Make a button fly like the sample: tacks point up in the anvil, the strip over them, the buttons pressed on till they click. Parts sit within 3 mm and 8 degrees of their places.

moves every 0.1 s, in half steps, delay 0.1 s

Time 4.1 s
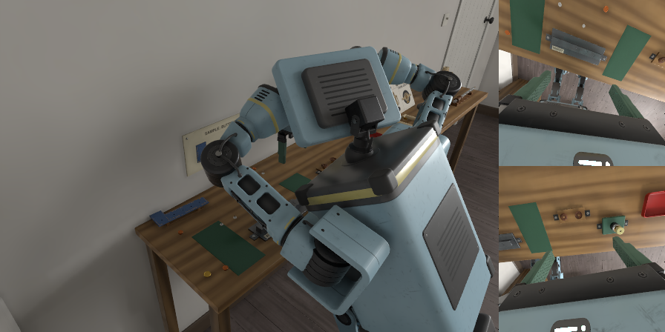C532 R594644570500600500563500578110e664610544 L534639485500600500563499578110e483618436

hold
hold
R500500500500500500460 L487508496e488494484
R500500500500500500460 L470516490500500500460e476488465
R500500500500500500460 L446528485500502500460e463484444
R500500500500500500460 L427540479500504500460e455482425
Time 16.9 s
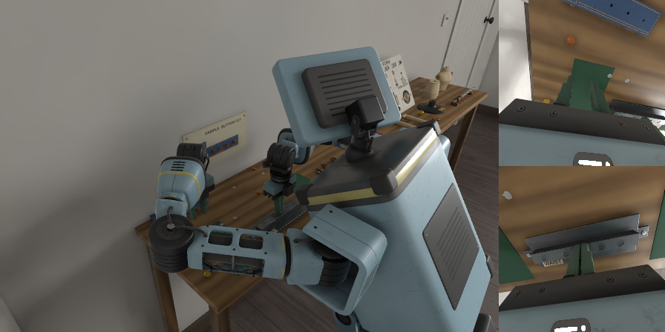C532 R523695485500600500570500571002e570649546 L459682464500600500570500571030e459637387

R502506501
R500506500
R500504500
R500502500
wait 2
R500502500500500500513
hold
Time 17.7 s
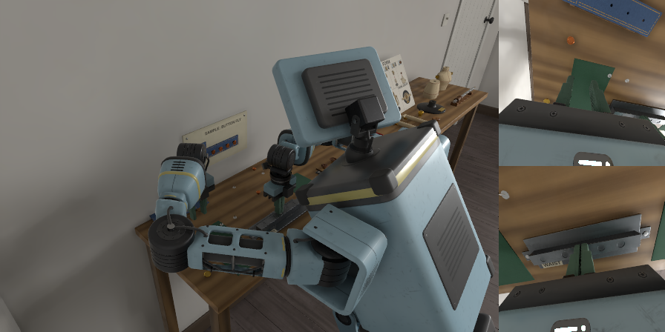C532 R524696485500600500570500571002e570650546 L459682464500600500570500571030e459637387

hold
R498502499
R497494501
R499482504
R503462518500500500516 L504498506
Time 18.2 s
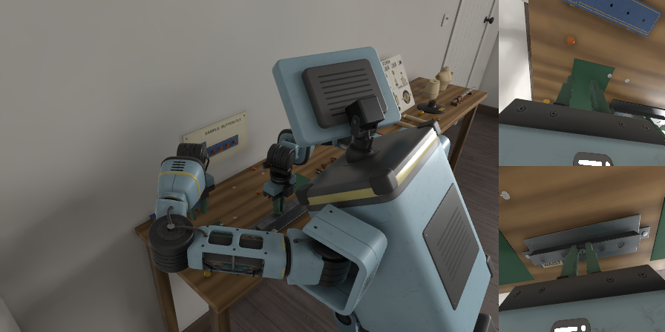C532 R524695486500600500570500571015e570650547 L459682464500600500570500571030e459637387

R508446540 L516494516
R511446564 L536496533500500500490
R515460583 L557508552
R518478594e567486539 L570520564
R519490598e571490535 L574528570
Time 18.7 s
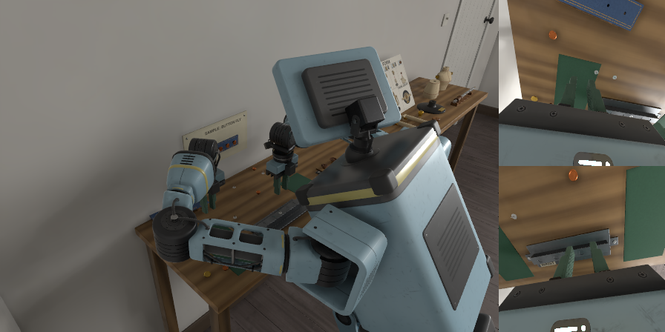C532 R526683502500600500570500571031e579644553 L469683473501600500570499571020e459637394

R519498598 L570540564499500502500
R518500600 L563554558
R517500598 L545556542
R515500591 L522546522
R513500576 L508532507
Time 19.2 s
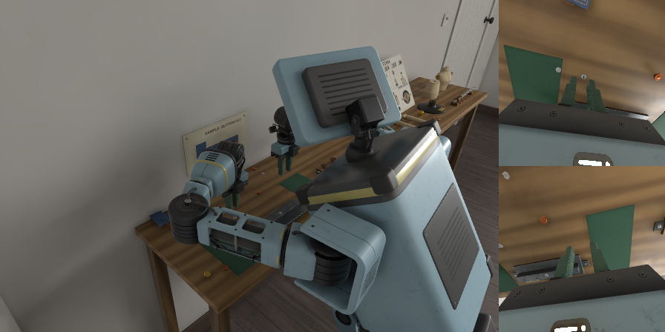C532 R532683529500600500570500571031e598644561 L485695487500600499570501571020e464642412

R510500554
R505500531
hold
hold
hold
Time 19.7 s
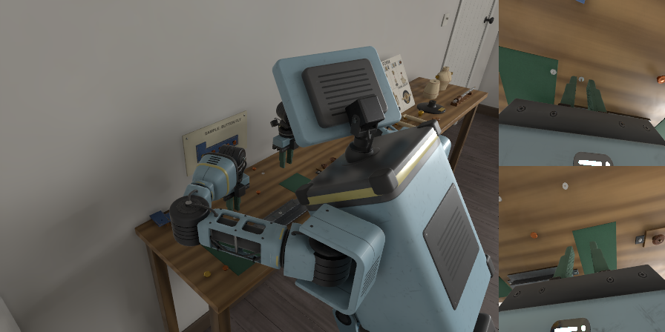C532 R533683539500600500570500571031e605644563 L486698488500600500570500571020e464644413

hold
L500502500
R500500500 L500506500
L500510500
L500510500
L500510500
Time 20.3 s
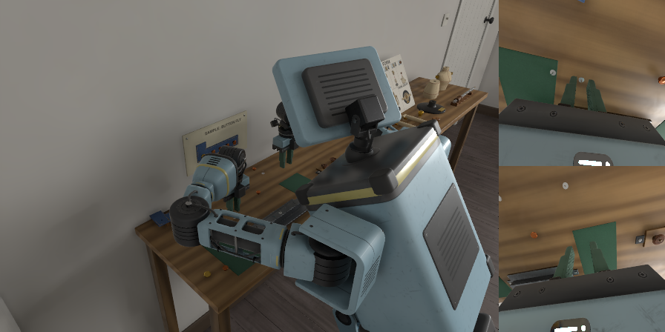C532 R533683539500600500570500571031e605644563 L486699488500600500570500571020e464645413

L500512500
L500512500
L500512500
L500512500
L500512500
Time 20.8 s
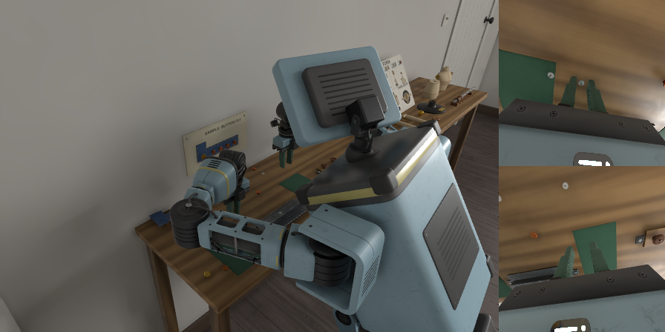C532 R533683539500600500570500571031e605644563 L486702488500600500570500571020e464646413

L500512500
L500512500
L500510500
L500500500
hold
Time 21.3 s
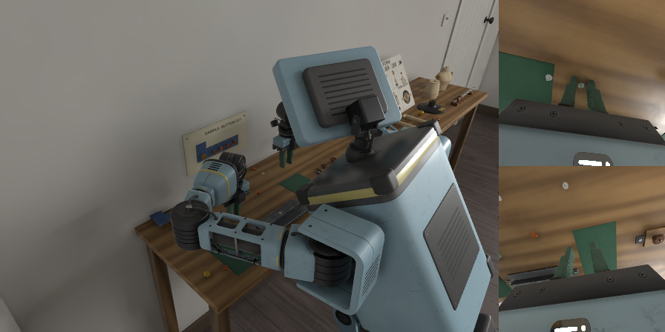C532 R533683539500600500570500571031e605644563 L486704488500600500570500571020e464647413

hold
hold
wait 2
L497498501
L497496501500500500480
L497496501
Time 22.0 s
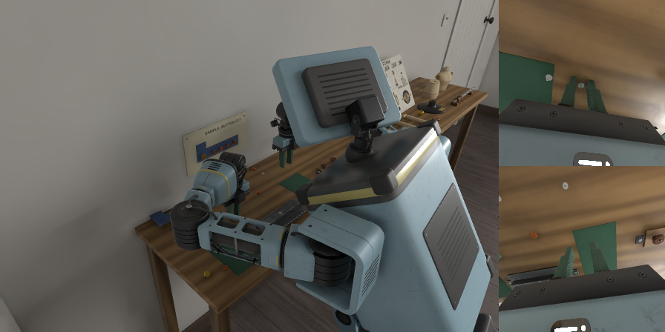C532 R533683539500600500570500571031e605644563 L486704488500600500570500571020e464647413

hold
hold
L500500500
hold
hold
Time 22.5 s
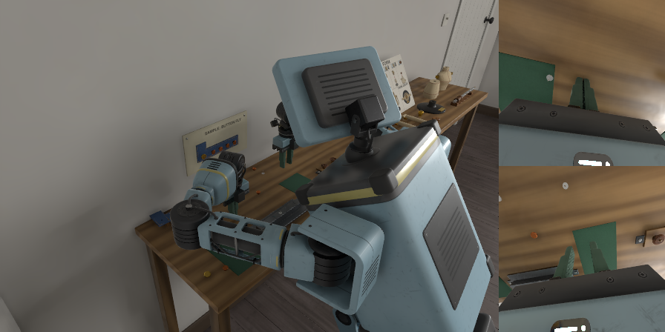C532 R533683539500600500570500571031e605644563 L485703488500600500570500571001e464647413

L500488500
L504472499
L516450495
R498500499 L534438492
R490496499 L557444487
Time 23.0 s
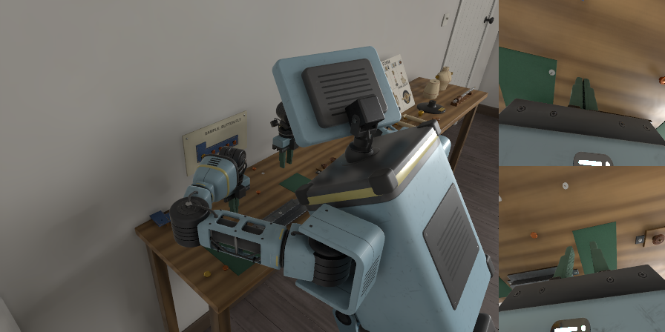C532 R533683539500600500570500571031e605644563 L487697488500600500570500571001e464644413

R476492496500500500490 L576462480
R449496494501500503500 L585482477
R423504490503500503500 L587498478
R411510488505500504500 L583514478
R407512489505500504500 L573524482e511506525
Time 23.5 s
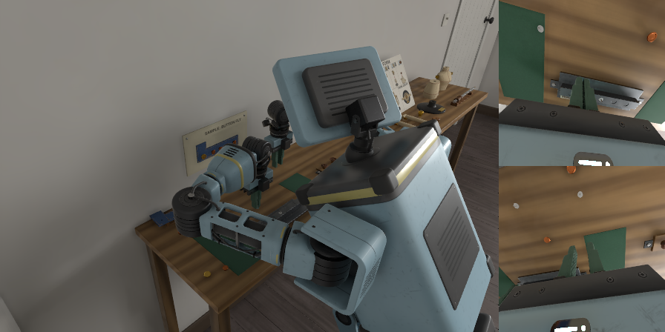C532 R523682538499600501570500571021e595644560 L507689482500600500570500571001e466640417

R405516488504500506500 L548526488
R405518488504500506500 L521524494
R407524489506500506500e430496456 L507516498
R409530488506500506500
R421538489504500506500
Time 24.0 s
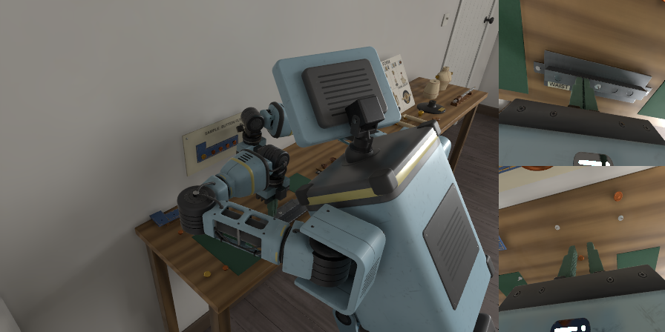C532 R497687534495600505570500571021e574644550 L519695479500600500570500571001e468642421

R435548492
R459544497
R482534498
R496518501
hold
